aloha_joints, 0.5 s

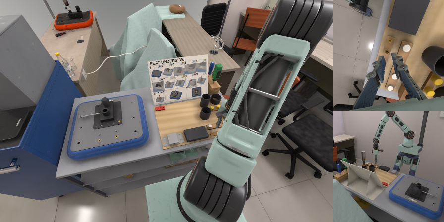R joints 43 42 1 115 -1 23 16, 349 -294 73, 0 1 -100, 85 53 0, 21. Torso joints 392. Base. Camera -7 117 773, 61 -14 -78, -23 -97 0
[0.758, 0.735, 0.015, 2.005, -0.021, 0.407, 0.281, 0.15, 0.392, 0.000, 0.000, 0.000]

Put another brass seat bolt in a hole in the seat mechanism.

[0.809, 0.767, 0.012, 1.963, -0.011, 0.411, 0.259, 0.15, 0.392, 0.000, 0.000, 0.000]
